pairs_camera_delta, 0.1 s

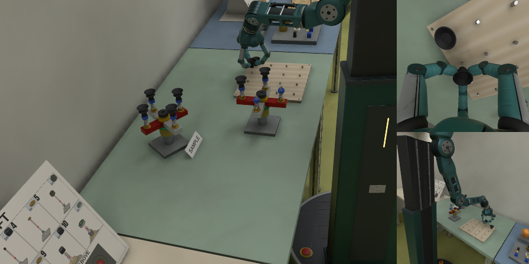R 202 -253 1709, 11 80 59, 29 54 -79, 22, tips 0 -21 136, 17 10 136, -16 9 137. Base. Camera 877, -12 -80 -59

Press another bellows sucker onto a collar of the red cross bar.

position x=+0 y=-18 z=-44 rotation rx=-0.5 ry=-3.2 rz=-2.4 grip=-15 thumb thumb_x=+0 thumb_y=+1 thumb_z=-1 index index_x=-3 index_y=-2 index_z=-1 middle middle_x=+3 middle_y=-2 middle_z=-2 | base forward=+0 left=+0 turn_left=+0.0
